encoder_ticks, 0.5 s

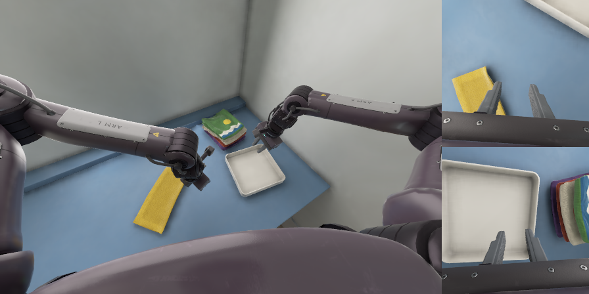R joints 92 60 -106 102 -61 2 21, 500 -243 142, 14 22 -97, 92 34 20, 32. L joints 102 19 -116 121 -66 -16 -43, 386 40 142, 25 -3 -97, -77 -61 -18, 44. Torso joints 787. Base. Camera 129 -13 689, 59 -9 -81, -16 -99 0
3100,2727,837,3211,1351,2073,2288,32,3208,2259,729,3422,1295,1869,1556,44,787,0,0,2048

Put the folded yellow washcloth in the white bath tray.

3081,2658,861,3231,1317,2051,2441,44,3192,2369,735,3436,1292,1889,1694,44,787,0,0,2048
